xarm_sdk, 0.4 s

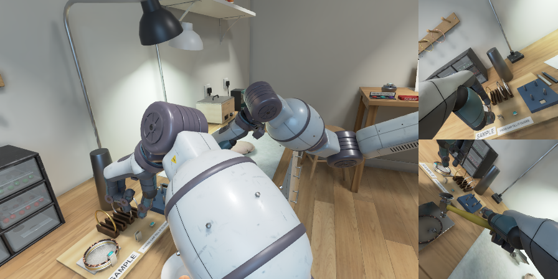R 846 -6 73, 3 -17 -98, 98 18 0, 0, tips 83 119 97, 33 54 71, 7 54 66. L 945 282 107, 12 1 -99, -99 -12 -12, 9, tips 21 -37 153, 23 -79 155, 9 -55 93. Base. Camera 601 559 426, 42 -82 -38, -90 -44 -6
right.set_servo_cartesian([846.3, -6.0, 72.8, -179.8, 10.0, 100.3])
right.set_gripper_position(0)
right.move_thumb(82.6, 119.1, 97.3)
right.move_index(32.5, 53.8, 70.8)
right.move_middle(7.4, 54.0, 66.0)
left.set_servo_cartesian([944.7, 282.2, 107.2, -172.9, -0.3, -83.3])
left.set_gripper_position(63)
left.move_thumb(21.4, -37.5, 152.8)
left.move_index(23.4, -78.9, 154.8)
left.move_middle(8.6, -54.5, 92.7)
base.move(0.0, 0.0, 0.0)

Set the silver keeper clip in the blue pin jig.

right.set_servo_cartesian([845.8, -5.9, 73.7, -179.8, 9.7, 100.3])
right.move_thumb(84.0, 117.8, 98.0)
right.move_index(32.9, 55.6, 69.6)
right.move_middle(7.0, 56.1, 66.1)
left.set_servo_cartesian([946.8, 282.9, 103.9, -172.4, 0.1, -83.3])
left.set_gripper_position(70)
left.move_thumb(21.4, -36.5, 153.0)
left.move_index(23.2, -79.7, 154.9)
left.move_middle(8.6, -54.5, 92.8)
base.move(0.0, -0.1, 0.0)
